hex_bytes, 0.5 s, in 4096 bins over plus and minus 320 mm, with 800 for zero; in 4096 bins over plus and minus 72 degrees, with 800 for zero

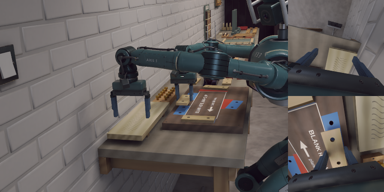R 154 450 1553, 1 100 0, -95 1 31, 49. L -70 397 1210, 1 100 1, -95 0 30, 110. Base. Camera 523, -2 27 96, 100 6 0

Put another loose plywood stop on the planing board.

807804802800800800A7C800800800800800800000800800800
